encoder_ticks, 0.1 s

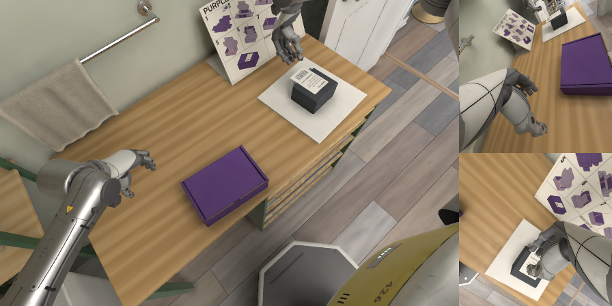R joints 89 62 -93 80 108 -81 28, 650 -364 1004, -69 -5 -73, 72 6 -69, 30, tips 15 27 134, 25 74 136, 6 73 136, -11 75 131. L joints 64 69 -64 111 90 -54 -7, 633 237 975, -4 8 -100, -49 87 9, 76, tips 11 -5 134, 25 -97 136, 6 -97 135, -11 -98 131. Torso joints 734. Base. Camera 246 156 1627, 40 -22 -89, -62 -78 -9
3056,2751,986,2956,3272,1125,2366,30,15,27,134,25,74,136,6,73,136,-11,75,131,2774,2831,1320,3307,3075,1432,1964,76,11,-5,134,25,-97,136,6,-97,135,-11,-98,131,734,0,0,2048

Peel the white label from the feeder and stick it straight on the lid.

3019,2687,993,2797,3268,1105,2265,30,14,27,134,25,74,136,6,74,135,-12,75,131,2774,2831,1320,3307,3076,1432,1963,76,11,-5,133,25,-97,136,6,-97,135,-11,-98,131,734,0,0,2048
